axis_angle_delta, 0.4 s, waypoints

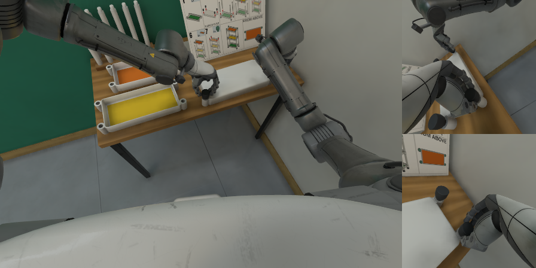R 679 -384 71, -1 0 -100, 67 -74 -1, 30, tips 15 27 134, 26 73 135, 7 73 135, -10 44 63. L 585 -71 72, 0 -1 -100, -22 98 0, 29, tips 15 -28 134, 26 -74 135, 7 -73 135, -11 -45 63. Base. Head -6 61. Camera 120 -8 589, 47 -5 -88, -10 -100 0

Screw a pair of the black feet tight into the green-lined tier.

right position: 0.0 0.0 0.0; rotation: -0.70 0.68 0.22 0.1; gripper: 3.8; thumb: -0.1 -0.5 0.0; index: 0.0 0.6 0.0; middle: 0.0 0.6 0.0; ring: 0.0 -0.1 0.3
left position: 0.0 0.0 0.0; rotation: 0.71 0.49 0.50 0.2; gripper: 3.8; thumb: -0.1 0.5 0.0; index: 0.0 -0.6 0.0; middle: 0.0 -0.6 0.0; ring: 0.0 0.1 0.3
base: 0.0 0.0 0.0
